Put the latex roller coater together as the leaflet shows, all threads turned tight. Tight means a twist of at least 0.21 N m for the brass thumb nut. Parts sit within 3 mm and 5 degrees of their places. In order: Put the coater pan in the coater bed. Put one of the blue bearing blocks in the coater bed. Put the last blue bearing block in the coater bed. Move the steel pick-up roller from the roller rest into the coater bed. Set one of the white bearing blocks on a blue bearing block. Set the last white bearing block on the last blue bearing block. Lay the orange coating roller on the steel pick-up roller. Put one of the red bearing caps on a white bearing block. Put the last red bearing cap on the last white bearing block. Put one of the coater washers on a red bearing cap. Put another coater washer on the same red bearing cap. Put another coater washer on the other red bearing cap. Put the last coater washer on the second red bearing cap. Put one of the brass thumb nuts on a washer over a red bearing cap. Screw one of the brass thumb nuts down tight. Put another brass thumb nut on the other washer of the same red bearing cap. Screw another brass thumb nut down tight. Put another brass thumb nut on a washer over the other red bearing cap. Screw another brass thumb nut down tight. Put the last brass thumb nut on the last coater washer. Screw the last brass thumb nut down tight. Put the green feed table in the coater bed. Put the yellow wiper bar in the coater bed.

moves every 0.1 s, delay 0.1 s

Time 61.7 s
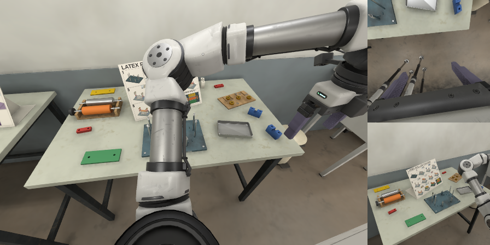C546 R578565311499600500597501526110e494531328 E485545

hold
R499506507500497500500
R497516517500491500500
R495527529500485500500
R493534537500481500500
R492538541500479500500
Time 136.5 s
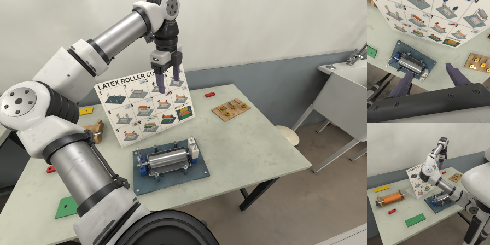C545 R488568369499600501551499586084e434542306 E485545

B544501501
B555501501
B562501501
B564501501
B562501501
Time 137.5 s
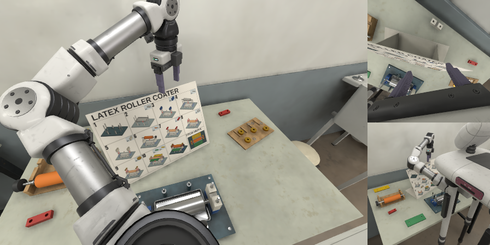C546 R489568369500600500551500586084e434542304 E485545

hold
hold
hold
hold
hold
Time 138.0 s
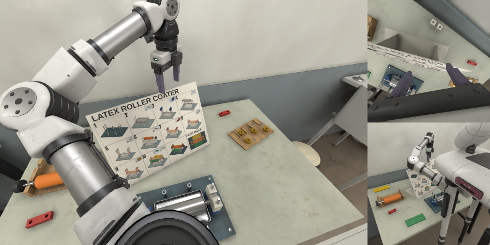C546 R488568369500600501551500586084e434542305 E485545

R499499501
R496495507
R491493515500502500500
R485502525500515500500e507498507
R479516533500529500500e506503508
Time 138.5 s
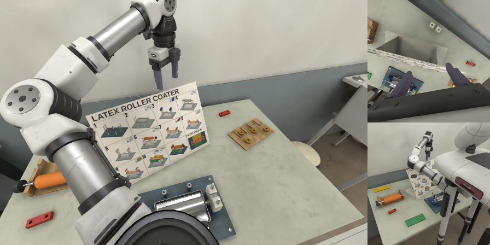C545 R485567375500600501557500582084e436541307 E485545

R476526538500535500500
R474531540500534501500
R475535539500535501500
R477539537500534501500e509515513
R481545531500525500500e507514511
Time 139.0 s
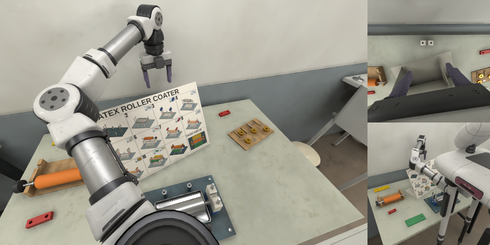C546 R473583394500600499594500535084e440549314 E485545

R485549524501513500500
R491554515501505500500
R496554507
R499546502
R500535500
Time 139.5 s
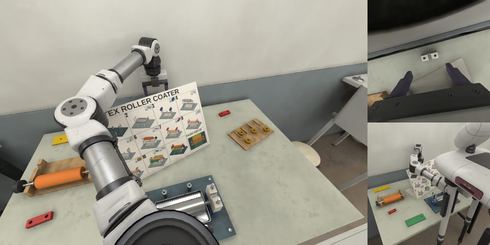C546 R469608401500600500597500523084e439560317 E485545

R500519500
R500507500
hold
R500500500
hold
Re501493500
Re503480499
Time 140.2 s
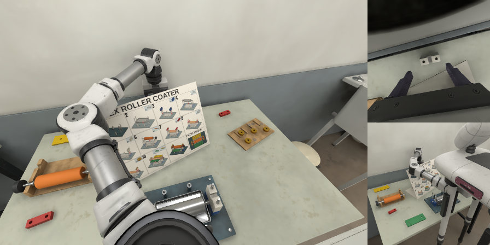C546 R469613401500600500597500523084e439562317 E485545

Re505470497
R500498500e507467497
Re510468498
Re512469498
Re514471499
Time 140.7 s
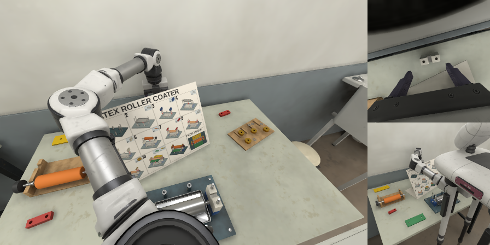C546 R469613401500600500597500523084e443546315 E485545

R501499501e515473499
Re511483500
hold
hold
hold
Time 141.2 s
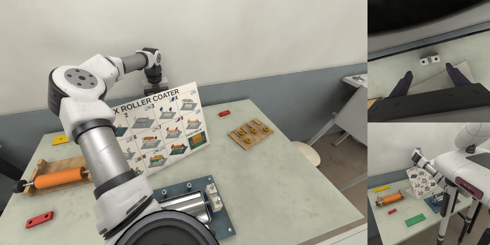C546 R469613401500600500597500523084e447539315 E485545

R501512501e497510503
R503524503500499501500e495520506
R503532503
R502532502
R500529501
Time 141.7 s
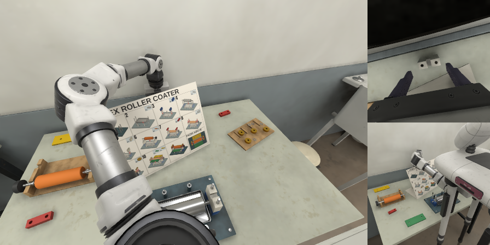C546 R470621402500600500597500524084e446545317 E485545

R500525500
R500519500
R501514500
R500508500
hold
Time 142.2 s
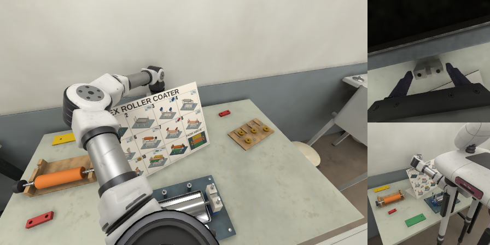C546 R470632402500600500597500524084e445551319 E485545

hold
R500500500500500500471
hold
hold
hold
hold
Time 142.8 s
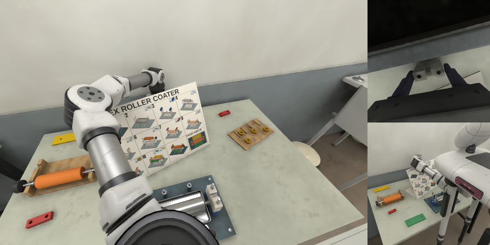C546 R470633402500600500597500524068e445552319 E485545

hold
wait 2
R500484500
R500468500
R500453500e500483493
R500448499e498487493
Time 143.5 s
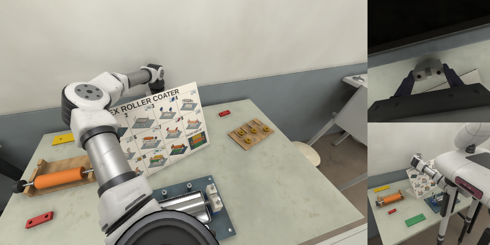C546 R470627402500600500597500524068e445549318 E485545

R500444498e496491493
R499444496e496493494
R499445491500499500500e494492491
R498447485500497500500e491492488
R497449478500489499500
